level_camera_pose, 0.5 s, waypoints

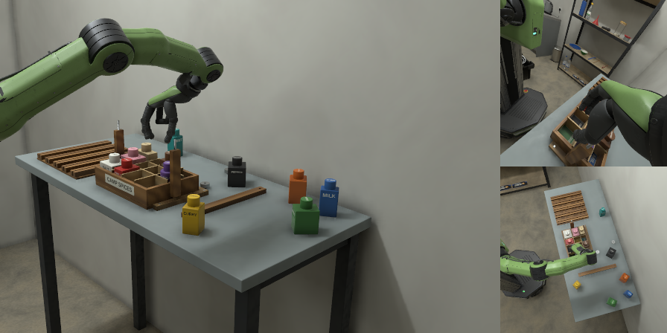R -221 365 1320, -11 99 -13, -88 -4 47, 40, tips 15 20 124, 24 74 125, 7 74 125, -10 40 66. Base. Camera 557, 1 32 95, 100 -4 0
R445591580489599487412496547040t500500500i500500500m500500500r500500500 B500500500

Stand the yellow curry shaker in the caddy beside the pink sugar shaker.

R444591580489599488412496547039m500499500r500500499 B500500402
